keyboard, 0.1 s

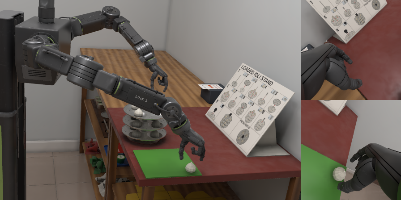R 203 642 1262, 0 100 0, 100 0 5, 37, tips 13 5 104, 13 73 106, 5 36 62, -8 34 55, -18 33 50. L 97 598 1850, -2 97 -24, -100 0 10, 27, tips 13 -12 104, 13 -66 105, 5 -36 63, -8 -34 56, -18 -33 50. Base. Camera 703, 3 33 94, 100 -9 0

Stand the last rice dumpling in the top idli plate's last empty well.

R> d1 f9 w1 x7
